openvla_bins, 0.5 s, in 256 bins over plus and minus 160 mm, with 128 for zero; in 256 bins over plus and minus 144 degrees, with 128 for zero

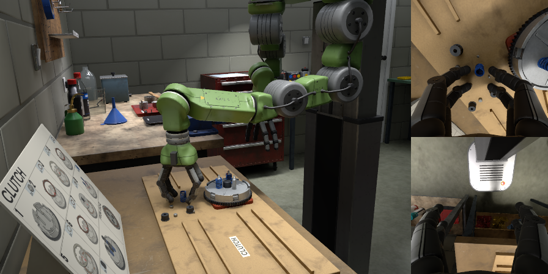R 211 20 1336, 4 96 26, 38 23 -90, 126, tips 18 -74 147, 18 74 147, -18 74 147, -18 -74 147. L -64 156 943, 4 96 26, 97 2 -22, 31, tips 18 23 147, 18 -24 147, -18 -24 146, -18 24 147. Base. Camera 430, -4 -96 -26

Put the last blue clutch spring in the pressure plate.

128 128 128 128 128 128 255 128 128 128 128 128 128 128 128 128 128 128 128 128 128 128 128 128 128 21 128 119 128 128 138 128 128 137 128 128 118 128 128 128 128
